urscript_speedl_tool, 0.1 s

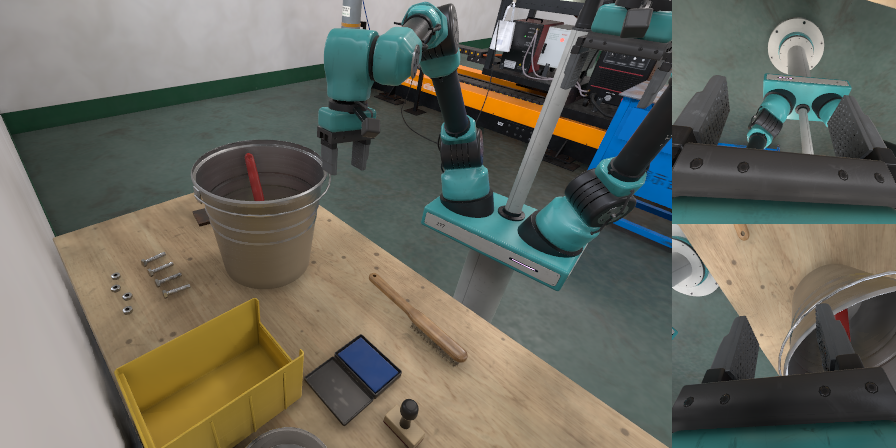R 33 328 650, 0 99 -13, -86 -7 -51, 55. L 410 144 570, 0 100 0, -68 0 73, 94. Camera 632, 3 59 81, 100 -5 0

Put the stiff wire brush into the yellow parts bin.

speedl(in_tool([0.123, -0.122, 0.155, 0.08, 0.47, -0.05]), a=5) # right
rq_move(93) # right
speedl(in_tool([0.000, -0.001, 0.000, 0.00, 0.00, 0.00]), a=5) # left
rq_move(0) # left
